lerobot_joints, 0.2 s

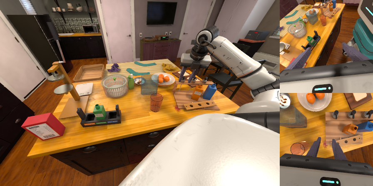R joints 132 106 -106 108 -106 108 53, 314 -604 215, 16 -21 -97, -82 -58 -1, 45. L joints 66 61 -33 117 -57 85 -30, 368 136 340, 2 -75 -66, -100 0 -3, 128. Torso joints 385. Base. Head -42 40. Camera 133 -57 530, 57 -52 -64, -67 -74 0
{"right_j1.pos": 132.2, "right_j2.pos": 105.8, "right_j3.pos": -105.5, "right_j4.pos": 107.8, "right_j5.pos": -105.9, "right_j6.pos": 108.1, "right_j7.pos": 52.6, "right_grip.pos": 35, "left_j1.pos": 66.5, "left_j2.pos": 61.1, "left_j3.pos": -32.9, "left_j4.pos": 117.4, "left_j5.pos": -57.1, "left_j6.pos": 84.9, "left_j7.pos": -29.9, "left_grip.pos": 100, "t1.pos": 384.5, "forward.pos": 0.0, "left.pos": 0.0, "turn_left.pos": 0.0, "pan.pos": -42.4, "tilt.pos": 40.0}

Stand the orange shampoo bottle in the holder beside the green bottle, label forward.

{"right_j1.pos": 127.4, "right_j2.pos": 111.8, "right_j3.pos": -98.6, "right_j4.pos": 104.7, "right_j5.pos": -109.8, "right_j6.pos": 103.7, "right_j7.pos": 37.1, "right_grip.pos": 35, "left_j1.pos": 66.4, "left_j2.pos": 61.1, "left_j3.pos": -32.9, "left_j4.pos": 117.4, "left_j5.pos": -57.2, "left_j6.pos": 84.8, "left_j7.pos": -29.9, "left_grip.pos": 100, "t1.pos": 385.2, "forward.pos": 0.0, "left.pos": 0.0, "turn_left.pos": 0.0, "pan.pos": -42.3, "tilt.pos": 40.1}
